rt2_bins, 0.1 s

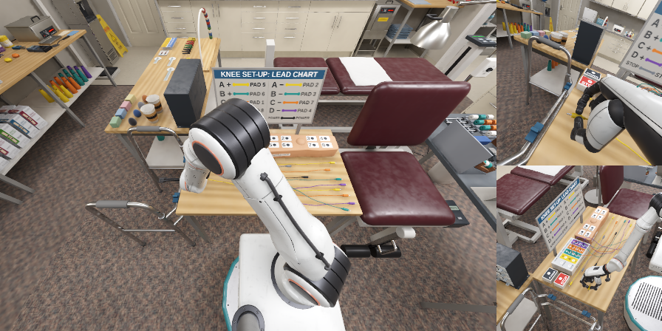R 485 456 75, 3 30 -95, 100 4 5, 0, tips 25 53 154, 30 79 156, 9 64 89, -15 61 80, -31 59 72. Base. Head 0 54. Camera 14 158 864, 58 0 -81, 0 -100 0

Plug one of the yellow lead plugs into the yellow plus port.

0 131 126 132 120 125 130 255 128 125 131 128 131 130 128 129 127 128 129 127 128 129 127 128 128 128 128 128
